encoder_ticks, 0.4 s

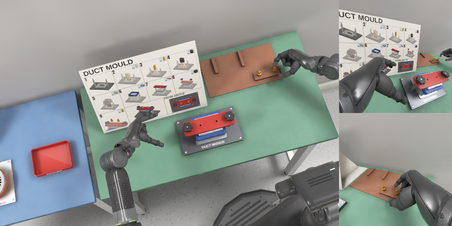R joints 52 79 -81 98 92 -8 40, 481 -352 77, 22 64 -73, 96 -29 3, 23, tips 15 20 124, 15 73 125, 6 44 74, -10 40 66, -21 39 59. L joints 46 43 -41 81 100 -57 8, 531 163 142, -26 -69 -67, -94 34 0, 96, tips 15 11 123, 24 -102 125, 6 -105 125, -10 -40 66, -21 -39 59. Torso joints 365. Base. Camera 27 275 1641, 33 -11 -94, -56 -82 -10
2640,2943,1130,3168,3099,1957,2498,23,15,20,124,15,73,125,6,44,74,-10,40,66,-21,39,59,2570,2542,1577,2965,3190,1394,2137,96,15,11,123,24,-102,125,6,-105,125,-10,-40,66,-21,-39,59,365,0,0,2048

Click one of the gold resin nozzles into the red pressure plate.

2361,2904,1446,3055,3601,1876,1965,23,14,20,124,15,73,125,7,44,75,-10,40,67,-21,38,59,2570,2542,1577,2965,3190,1394,2137,96,15,10,124,23,-104,125,6,-105,125,-10,-40,66,-21,-39,60,365,0,0,2048
